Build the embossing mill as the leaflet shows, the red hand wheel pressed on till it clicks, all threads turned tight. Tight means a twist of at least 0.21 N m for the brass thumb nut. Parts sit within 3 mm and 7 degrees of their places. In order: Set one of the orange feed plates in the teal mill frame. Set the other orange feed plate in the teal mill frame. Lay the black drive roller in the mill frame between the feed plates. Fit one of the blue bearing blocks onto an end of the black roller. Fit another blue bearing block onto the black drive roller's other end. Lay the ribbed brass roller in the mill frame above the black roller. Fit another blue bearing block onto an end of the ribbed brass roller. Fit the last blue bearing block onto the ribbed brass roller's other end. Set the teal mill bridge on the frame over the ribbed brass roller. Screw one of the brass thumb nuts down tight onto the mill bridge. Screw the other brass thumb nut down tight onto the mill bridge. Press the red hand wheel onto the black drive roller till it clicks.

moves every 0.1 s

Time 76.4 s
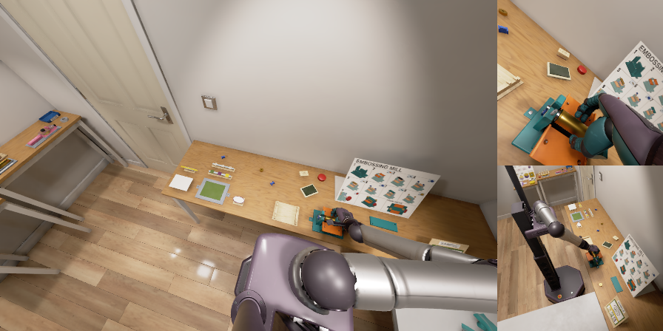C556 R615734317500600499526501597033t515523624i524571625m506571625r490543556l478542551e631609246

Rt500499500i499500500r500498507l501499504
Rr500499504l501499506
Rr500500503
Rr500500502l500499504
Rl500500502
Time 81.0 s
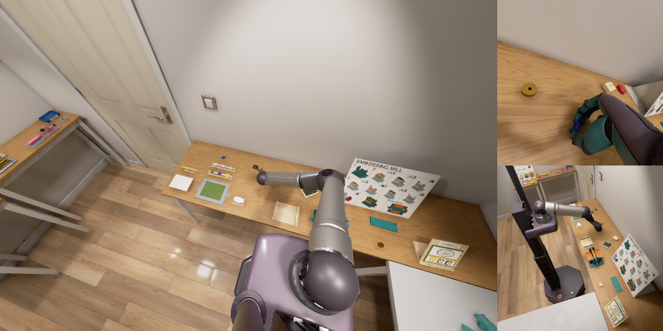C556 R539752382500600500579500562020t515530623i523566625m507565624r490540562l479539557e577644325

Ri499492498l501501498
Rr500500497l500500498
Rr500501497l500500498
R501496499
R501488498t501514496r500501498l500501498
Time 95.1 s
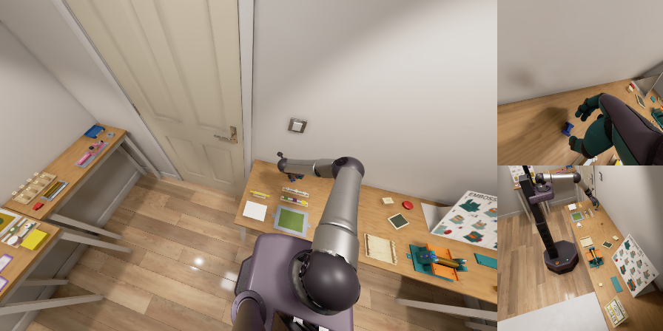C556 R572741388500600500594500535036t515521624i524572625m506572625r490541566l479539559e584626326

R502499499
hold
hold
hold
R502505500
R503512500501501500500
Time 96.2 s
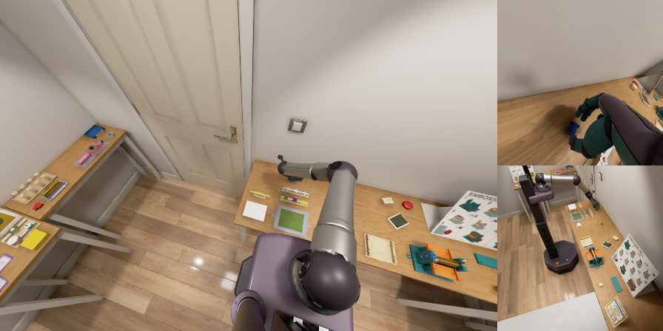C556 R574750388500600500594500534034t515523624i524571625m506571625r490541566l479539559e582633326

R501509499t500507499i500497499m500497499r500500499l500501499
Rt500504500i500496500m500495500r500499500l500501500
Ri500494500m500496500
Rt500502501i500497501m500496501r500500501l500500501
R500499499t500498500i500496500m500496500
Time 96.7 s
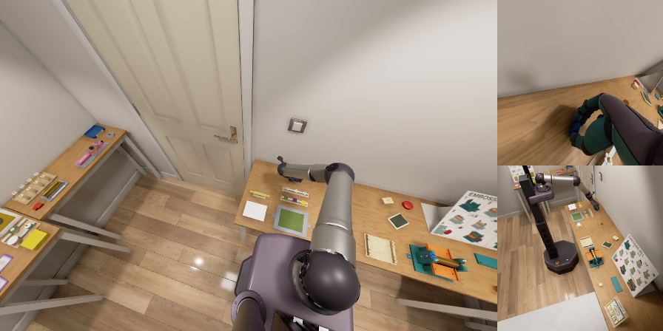C556 R574752388500600500594500533024t515527624i524566625m506566625r490540566l479540559e581635326

Rt500500499i500499500m500498500
Rt501507498i500497499m500498499r500500499l500500499
Rt501516496i499496498m500497498r500500497l501500497
Rt501518495i499493498m500494497
R500496499t501516496m499493497r500500497l501500497
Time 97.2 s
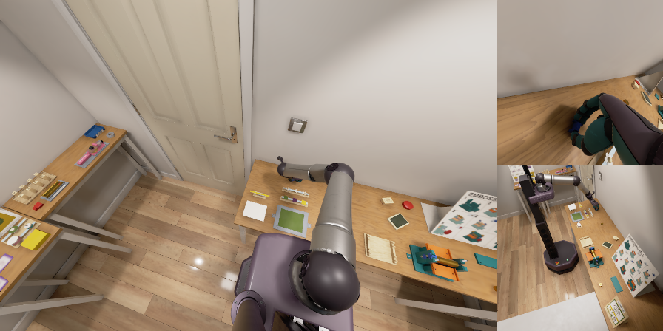C556 R574752388500600500594500533021t515529624i524565625m507565625r490540564l479539558e581635326

R500489499i499492498m499492497r500500497
R501479499r500500497l500500498e509487499
R501468498500501500500r500500497l500500498
R502460492500504500500
R504453482500509500500r500501497l500501498
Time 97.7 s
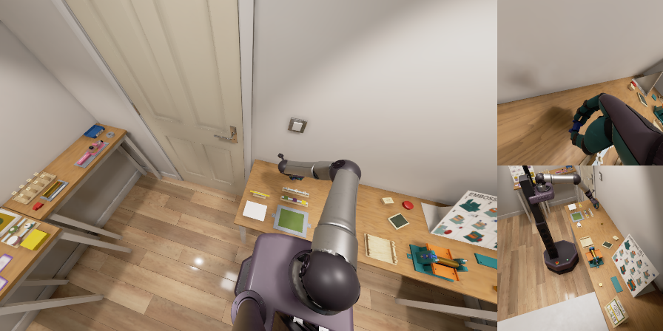C556 R574745388500600500594500533021t515530624i524565625m506565625r490540560l479540554e584629326

R507454469500513500500
R510458457500517500500
R511464451500518500500r500501498l500501498
R511470449500517500500
R509476455499514500500e522481484
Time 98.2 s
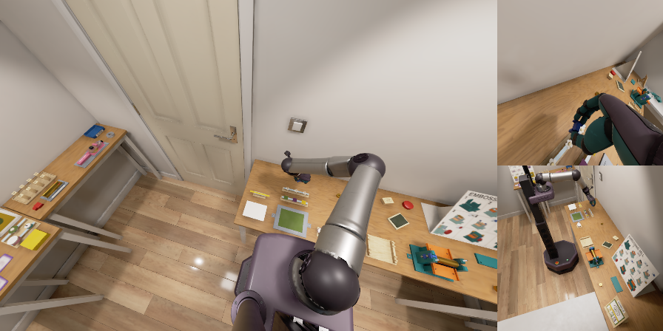C556 R577728373500600501599500512021t515530624i524565625m506565625r490541557l478541551e593614322

R508482464499510500500r500502499e518486486
R505488476
R503494486500503500500
R501497494
hold
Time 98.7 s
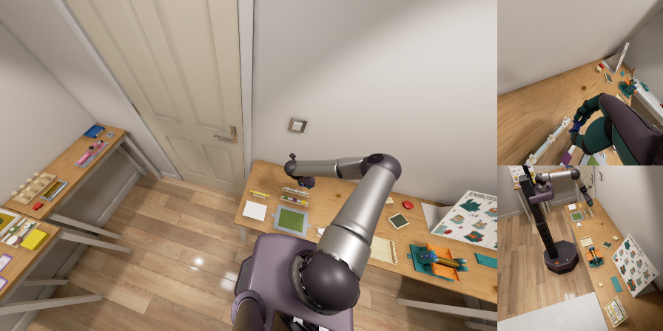C556 R579723364500600500600500504021t515530624i524565625m506565625r490543556l478541551e598610318

hold
hold
B500497500
B499491500
B498484500
B496478500
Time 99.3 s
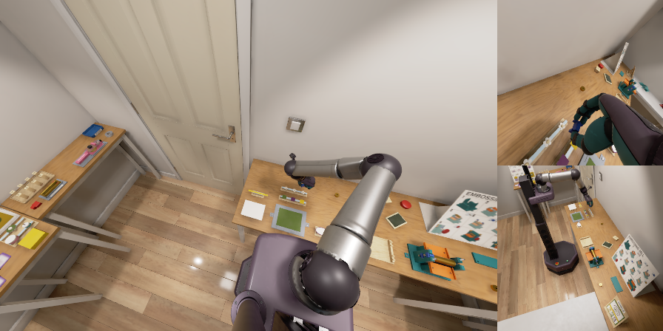C556 R580723364501600500600499503021t515530624i524565625m506565625r490543556l478541551e598610318

B495471500
B495465499
B494459499
B494455499
B493449500
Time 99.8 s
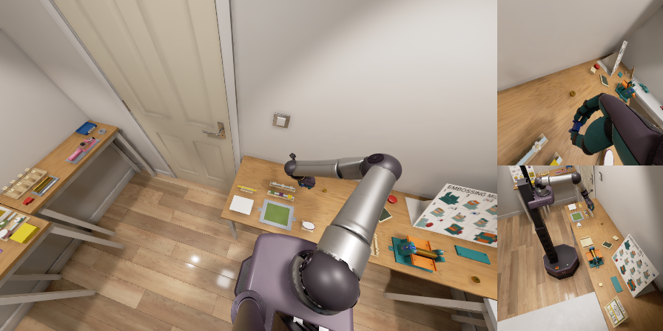C556 R580723364500600500600500503021t515530624i524565625m506565625r490543556l478541551e599610317

B492445500
B491440500
B491436499
B490432499
B490430499
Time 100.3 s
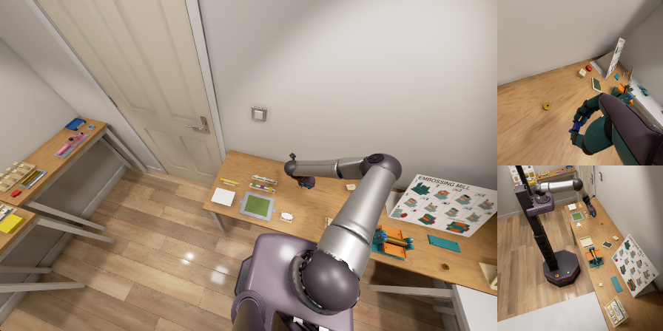C556 R579723364500600500600500503021t515530624i524565625m506565625r490543556l478541551e595610319

B489428499
B489426499
B489425500
B489424500
B489424499
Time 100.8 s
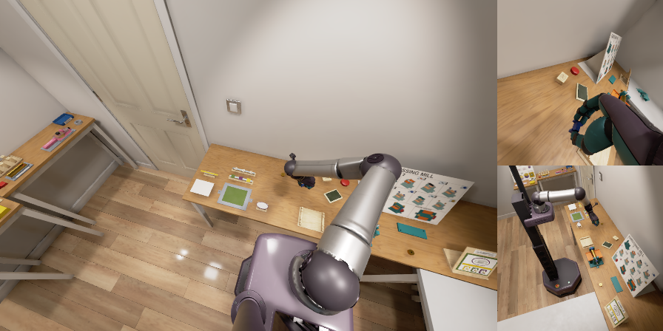C556 R579723364500600500600500503021t515530624i524565625m506565625r490543556l478541551e595610319

B489425499
B489426499
B489427499
B490430499
B491433500
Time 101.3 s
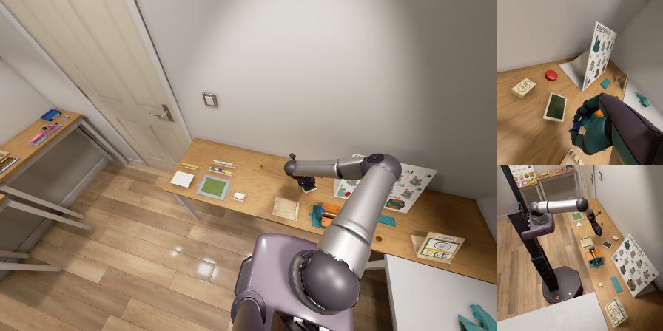C556 R579723364500600500600500503021t515530624i524565625m506565625r490543556l478541551e595610320

B491436500
B491439500
B491444499
B492449499
B493454499
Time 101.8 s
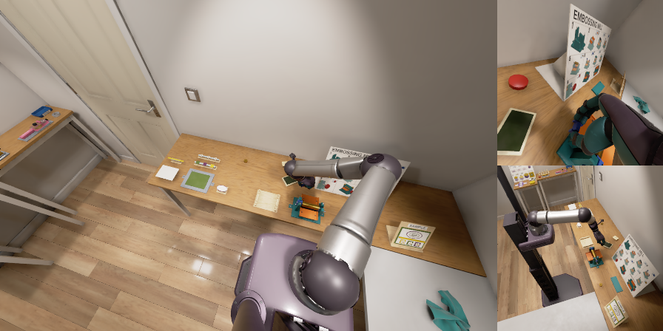C556 R579723364500600501600500503021t515530624i524565625m506565625r490543556l478541551e596610319

B495459500
B495465500
B496471500
B497477500
B498484500
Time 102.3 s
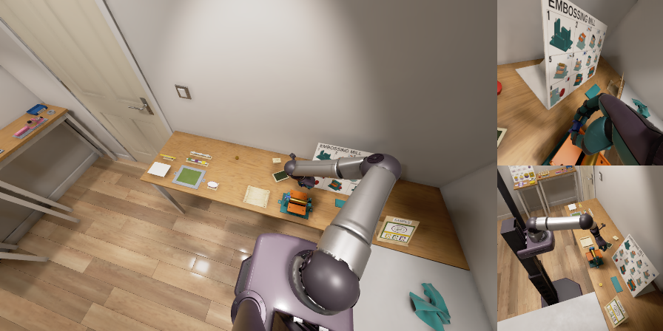C556 R579723364500600501600500503021t515530624i524565625m506565625r490543556l478541551e597610318

B498491500
Rt501514496i499491497r499500500
hold
hold
hold
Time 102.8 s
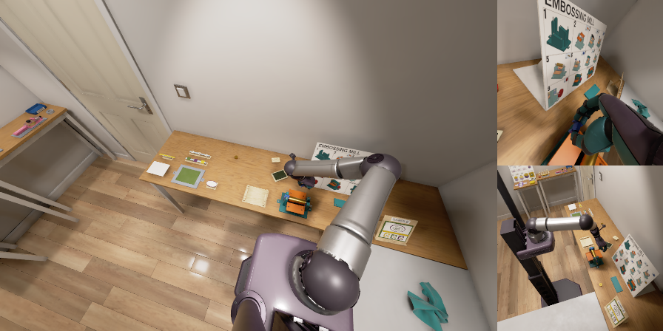C556 R579723364500600500600500503020t515529624i524564625m506565625r490543556l478541551e599610318

hold
R502495490500503500500
R505490480500506500500
R508483466500512500500
R511479454500517500500
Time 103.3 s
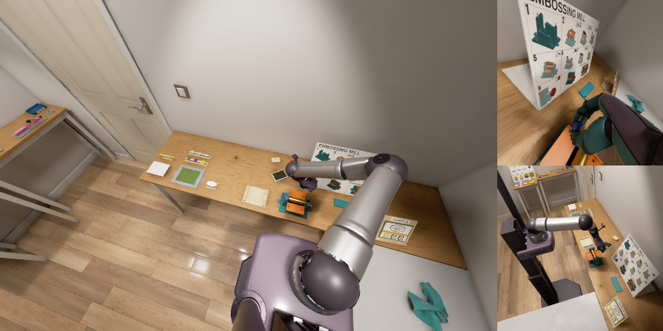C556 R581720358500600500600500496020t515529624i524564625m506565625r490543556l478541551e600608316

R513481445500521501500
R514487444500521500500e524490475
R511501457499516500500
R506512474499510500500
R502514488
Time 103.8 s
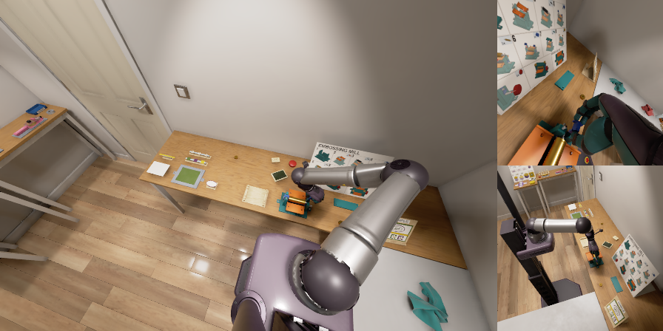C556 R585718341500600500596500474020t515529624i524564625m506565625r490543556l478541551e608605309

R501509496
hold
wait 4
R499500499
R498500499
hold
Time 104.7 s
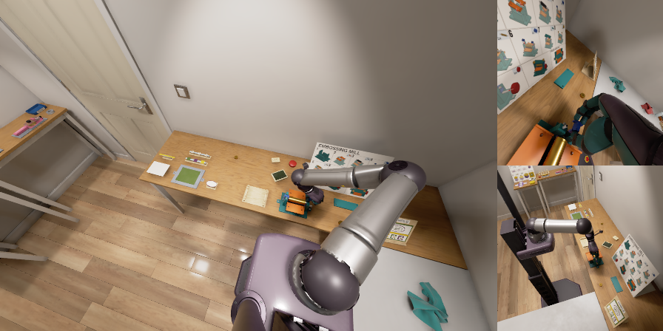C556 R585720341500600500596500473020t515529624i524564625m506565625r490543556l478541551e608607309

hold
hold
hold
R500505499
R499510499499500500500
R499515499
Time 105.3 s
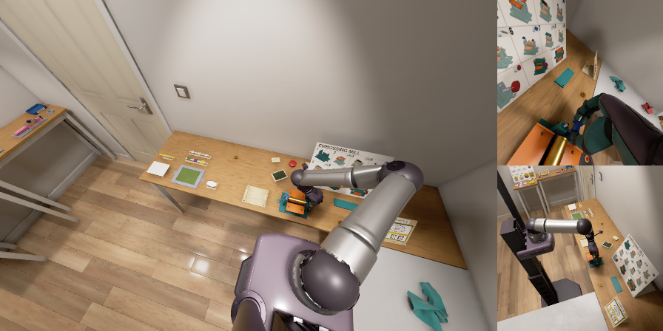C556 R584721341500600500596500473020t515529624i524564625m506565625r490543556l478541551e607608309

R499517500
R500517499
R500516499
R500511499
hold
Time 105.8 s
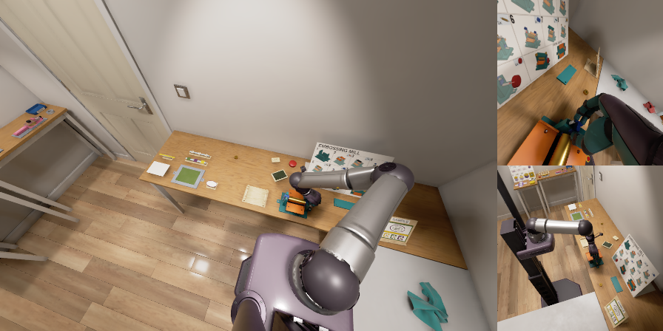C556 R584728341500600499596500473020t515529624i524564625m506565625r490543556l478541551e606613311

hold
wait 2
R500499499t501507498i499496499m500496498
Rt500501500i500499500m500499500
Rt500498500i500502500m500502500
Rt500496500i500504500m500504500
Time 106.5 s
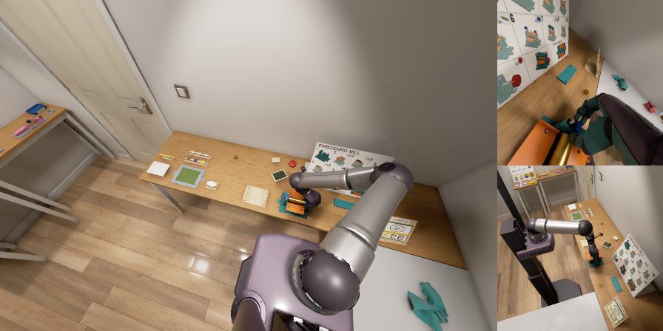C556 R584728341500600499596500473023t515528624i524565625m506565625r490543556l478541551e606613311

Rm500504500
Rr500500501l500500501
R500499499i500501500r500498504l500500503
Rt500499500i500501500m500501500r500499503l500499503
Ri500501500r500498506l501498505
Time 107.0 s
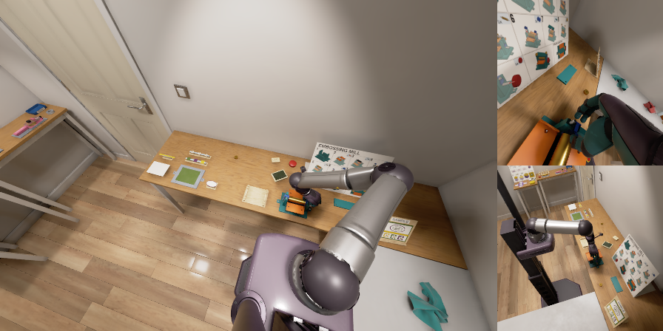C556 R584728341500600499596500473030t515524624i524569625m506569625r490541558l478541553e606613311

Rl501499503
R500494499i500501500r500500504l500500503
R500486499r500500502l500500502
R500477499r500500502
R500473499r500500502l501500501
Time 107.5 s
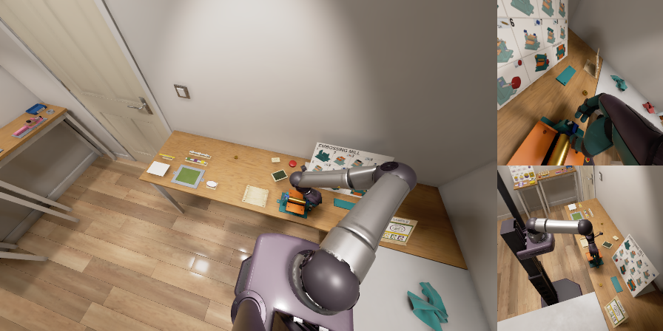C556 R584725341500600499596500473032t515524624i524570625m506570625r490540564l478540558e606610311

R500476499l501500501e505485493
R500484499e502492496
Rl500499501
hold
hold
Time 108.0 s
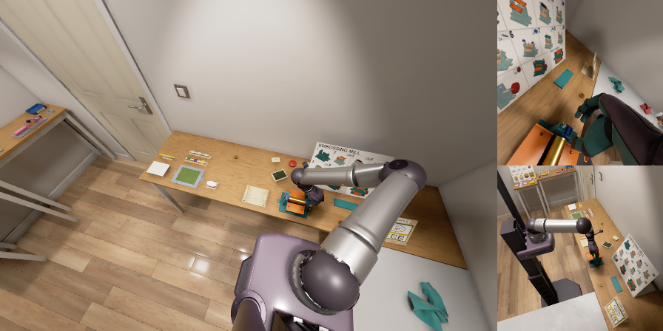C556 R584718341500600499596500473032t515524624i524570625m506570625r490540566l478539560e607606309

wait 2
Rt500496501i499505501m500496498
Rt500485502i497517502m499484487
Rt500473501i495526501m499474468
Rt500471498i493525498m500481462
Rt501479497i495518496m501492470
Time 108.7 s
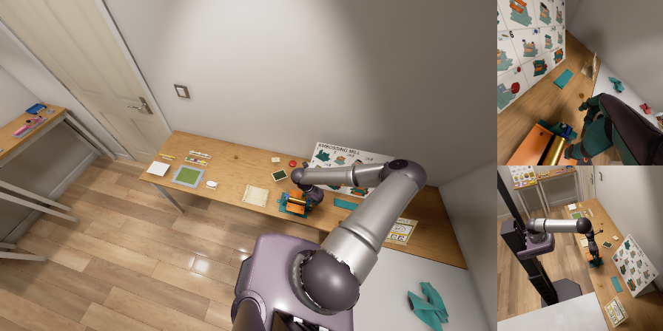C556 R584718341500600499596500473052t514503626i520593627m505547601r490540566l478539560e607606309

Ri497509497m501499482
hold
Rm500500495
hold
hold
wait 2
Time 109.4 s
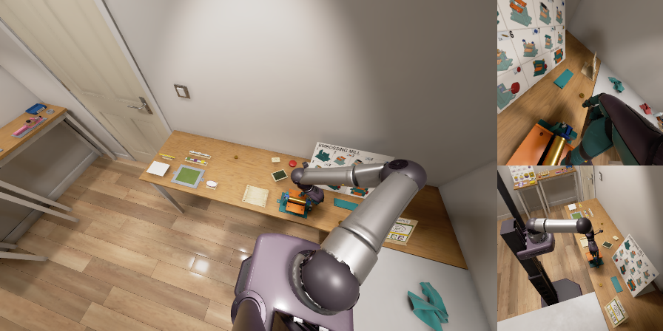C556 R584718341500600499596500473072t515488623i515606623m506544574r490540566l478539560e607606309

R501491499500497500500t500511501i500483500
R505482499500493500500i500481497
R519475500501485500500t500513500i500484492
R535475501501477500500t500510495
R550489502501470500500e520471466
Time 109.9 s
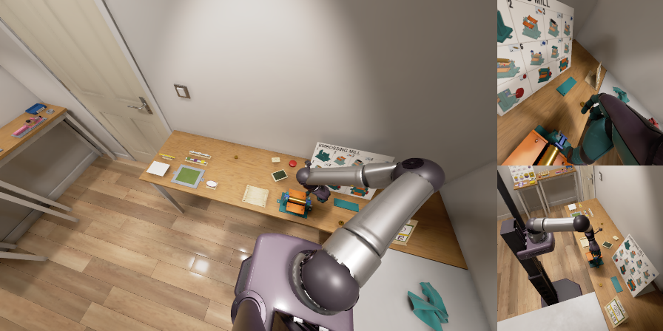C556 R589712341500600499599500485045t516504623i515584617m506544574r490540566l478539560e610598305

R558505503500464500500t500505493e522482464
R561519502500461500500t500503498i500499500e523493464
R560526503500460500500t499502497i499500500e522499465
R558528502501460500500e521504466
R556528502501459500500i500501500e520508466
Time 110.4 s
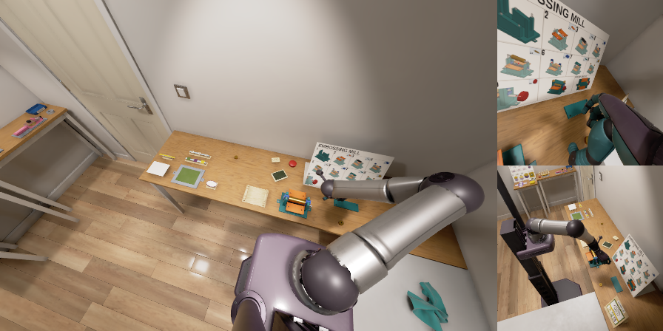C556 R612719343500600500594500535039t515510617i515584616m506544574r490540566l478539560e618594291

R555529501501459500500e520513466
R556530501500459500500e521519463
R557532501500459500500
R559533502500460500500
R558536501501462500500
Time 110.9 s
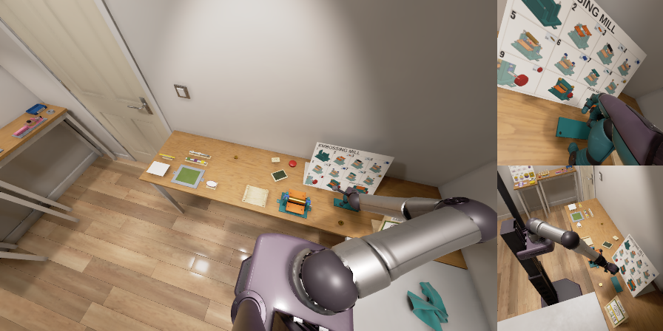C556 R636732345500600500556500583040t515510616i515585616m506544574r490540566l478539560e625602278

R554537500500467500500
R541535498500475500500
R527529498500483500500
R514519498501490500500
hold
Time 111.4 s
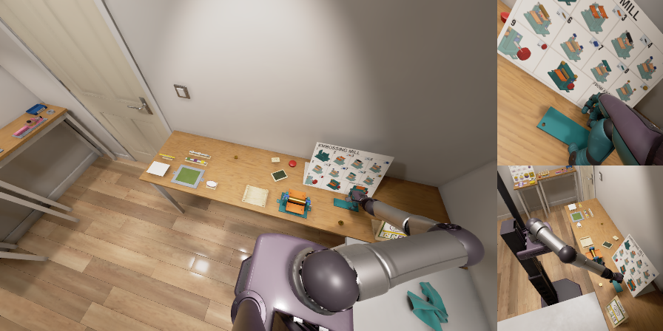C556 R650743345500600499530501595040t515510616i515585616m506544574r490541566l478539560e629620268

hold
hold
hold
hold
R498506500
R498513500500500499500
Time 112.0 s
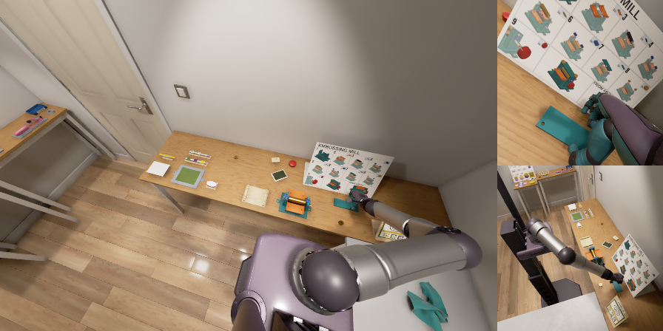C556 R650744345500600500529500596040t515510616i515585616m506544574r490541566l478539560e629623266

R498522500
R498526500
R498526500
R498522500
R499515499
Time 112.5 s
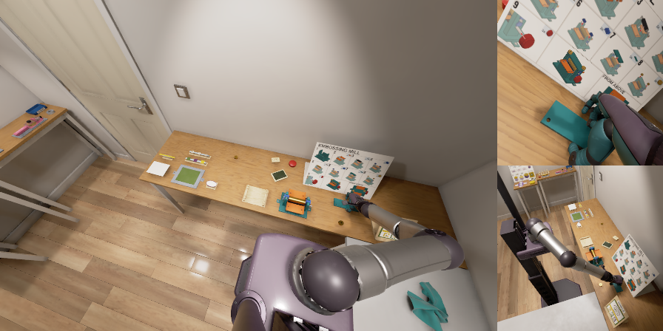C556 R650754346500600500529500596040t515510616i515585616m506544574r490541566l478539560e628632267

R499509499t500502496i500495493
R499504499t501504493
R499502500t501504493i501496493
R499501500t501504495i501496497
R499501500t501504497i501495499
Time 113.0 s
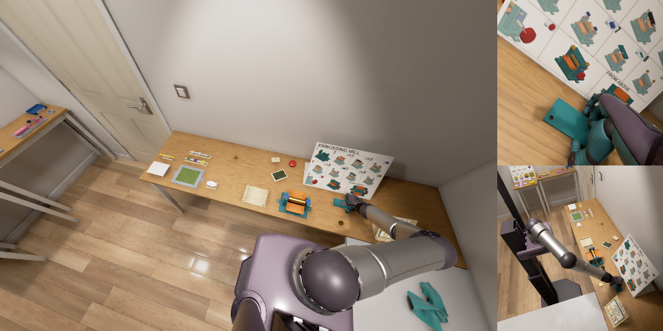C556 R650756346500600500529500596032t516514608i516578608m506544574r490541566l478539560e627635267

Rt501505498
R499501499t500502499i500499499
R499502499t500505499i501495498m500500499r500500499l501500499
Ri501493498m500500497r500500498l501501498
R499503500t500505499r500500497l501500497
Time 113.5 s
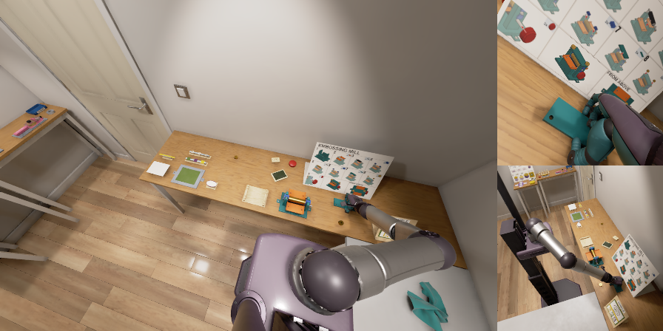C556 R650757346500600500529500596030t516516607i516577608m506544573r490540565l479539559e627636267

Rt500506499i501492498m500500497r500500497
Rt500507499i501491498m500500497r500500497l500500498
hold
hold
R499499499t500509499i501489497m500500498r500501498l500501498
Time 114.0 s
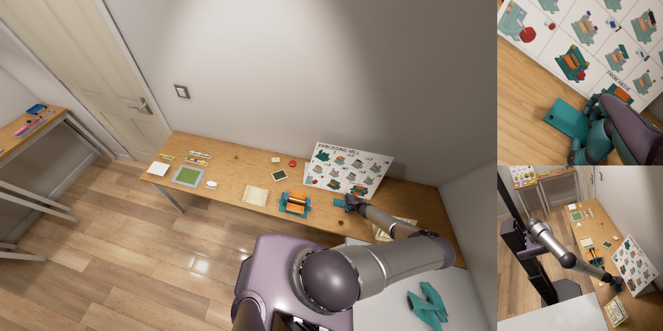C556 R650757346500600500529500596030t516516607i516577608m506544569r490540561l479539556e627636267

R499495499
R499489499t500510498i502488496r500501498
R499481499t500511497i502488496m500500499
R498467499t500512497i502488496m500500499r500501499l500501499
R496455499
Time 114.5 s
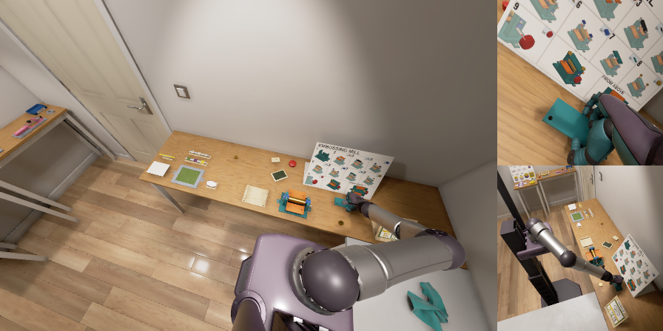C556 R649752345500600500529500596029t517516608i516577608m506544566r490542559l478541554e628631266

R489443500t500514496i502486495m500500498r500501499
R479438500
R465440500
R453446499t500516495i502484494r500500498l501500499
R442456499
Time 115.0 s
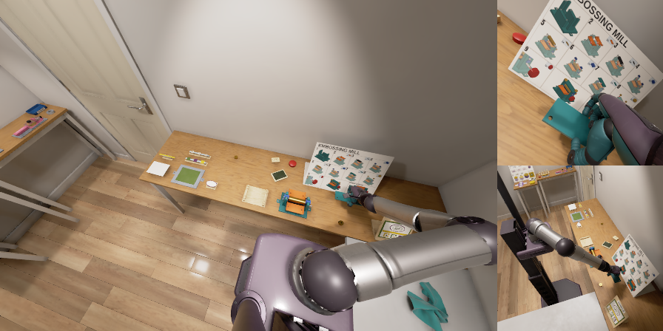C556 R639728346501600500529499596029t517516608i516577608m506544565r490542557l478541552e628606268

R435465499t500517495i503483494m500501499l500500499e488456516
R431474499499499500500e488467518
R428480499e488474520
R427485499e487482525
R426488499e486487529
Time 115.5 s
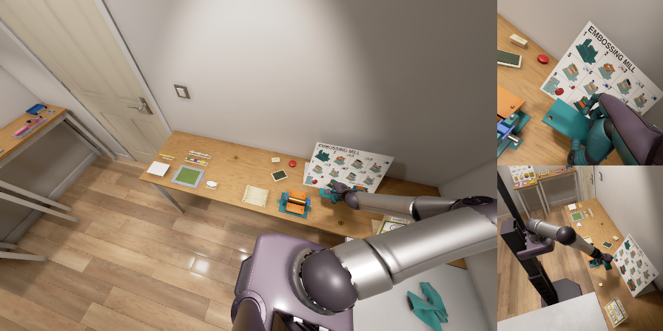C556 R612719346501600500529500596030t517516608i517577608m506545564r490542557l478541552e624592275

R426489499
R426490499500499500500
R426491499
R426493499e482503539
R430498500e483512539
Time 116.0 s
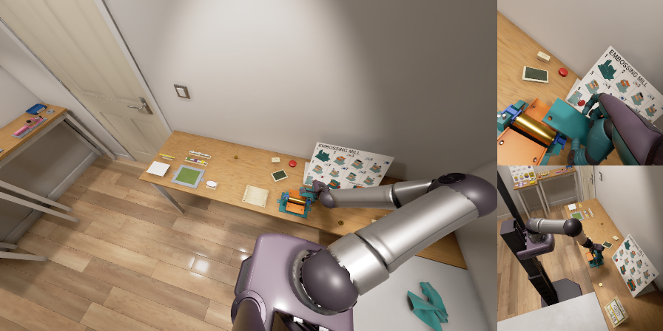C556 R586716346501600500528500596030t517516609i517577608m506545564r490542557l478541552e618590288

R436505499
R455514499
R474518499
R489515499
hold
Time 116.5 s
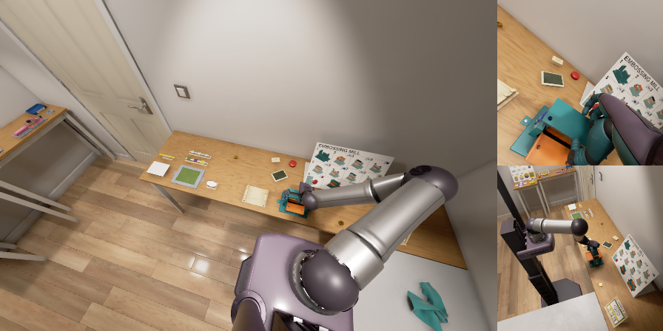C556 R569721346501600500528500596030t517516609i517577608m506545564r490542557l478541552e614599299

hold
R500500499
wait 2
R500501499499500501500
R500504498499500502500
R500507498498500503500
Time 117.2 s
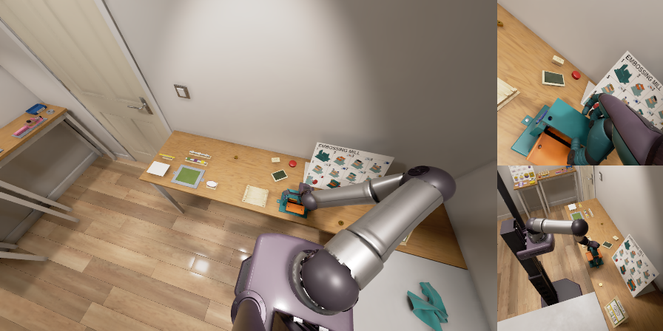C556 R569722346500600499528501596030t517516609i517577608m506545564r490542557l478541552e614600300

R500509498498500504500
R501512498
R500514498
R500514498
R500513499e502516500
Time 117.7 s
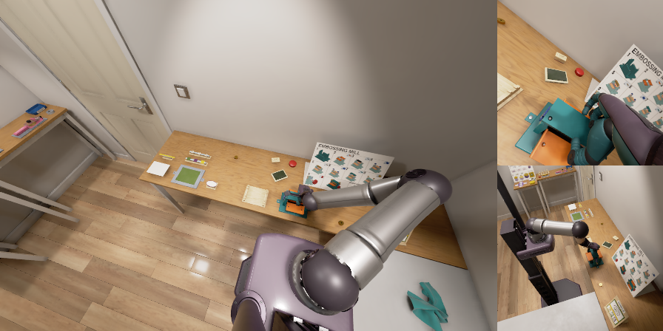C556 R569726345496600497528504596030t517516609i517577608m506545564r490542557l478541552e615604299

hold
hold
R500501499
hold
hold
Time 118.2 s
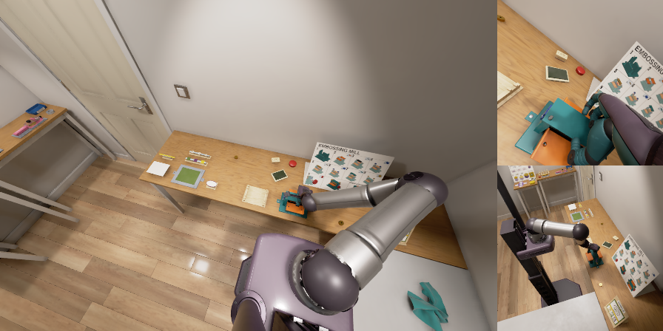C556 R569729345496600497528504596030t517516609i517577608m506545564r490542557l478541552e615607299

hold
Rt500509497i501491498
Rt501500500i500499500
Rt500498502i500502500
Rt499495507i499504504
Rt498493511i499510512m500499503r500499502l500500502
Rt499493510m500499505r500499504l501498503
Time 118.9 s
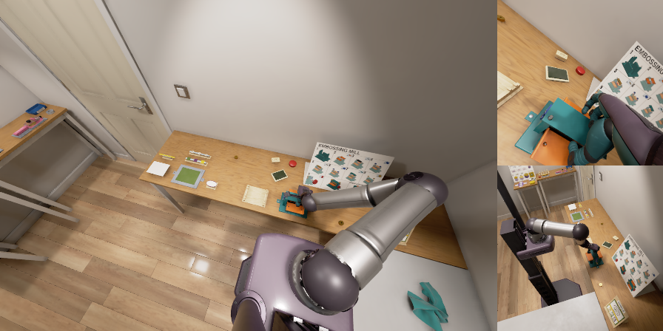C556 R569729345496600497528504596040t515510618i516585617m506544565r490542558l478541553e615607299

Rt499497502m500500506r500499503l501498503
Rt499499500i500500501m500500506r500499506l500499502
Rt499500499m500499505l500500502
Ri499500500r500500504
Rt500499499m500500502r500500502l501500502
hold
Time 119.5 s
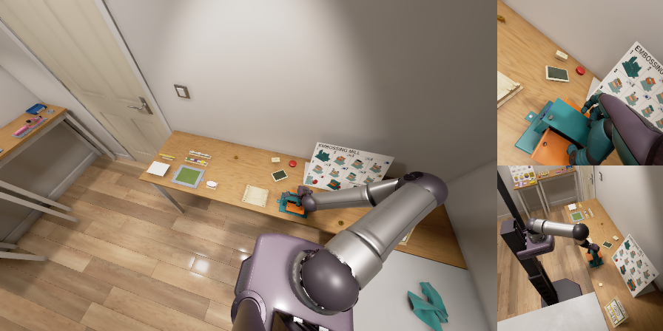C556 R569729345496600497528504596043t515507619i515587620m506543574r490540565l479539557e615607299

R500495499r500500501l500500502
R499487499l500500502
R499480500
R499476499
R500480499
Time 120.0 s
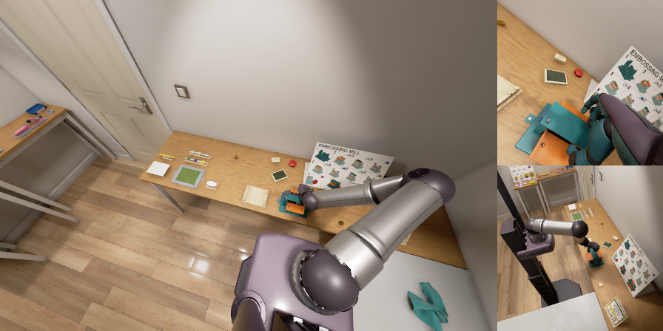C556 R569723345497600497528504596043t515507618i515587620m506544574r490540566l479539559e615602299

R500487499
hold
hold
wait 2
Rt500500501i500501501m500500501
R500499499t501496503i502505503m500501511
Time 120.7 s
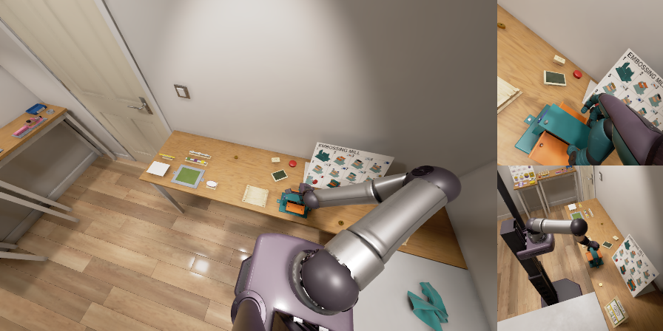C556 R569721345496600497528504596044t515507619i515588620m506544575r490540566l479539559e614598299

Rt502489505i505512505m499514535
Rt500485504i505516503m499537546
Rt499486502i506509502m501557536
Rt502493500m501546515
Rt500497500i503502500m501527502
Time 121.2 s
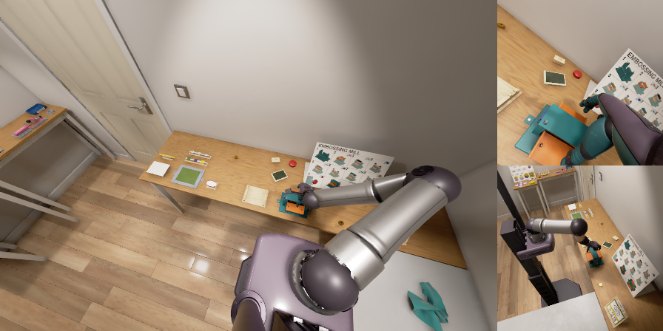C556 R569721345496600497528504596096t516489623i522604625m506597626r490540566l479539559e614598299

hold
hold
hold
R500491498500498500500t500512501i500488501m500488499
R503482497500495500500t500516501e501481490
R515474493500490500500t500514501i500488500m500489500e506468476
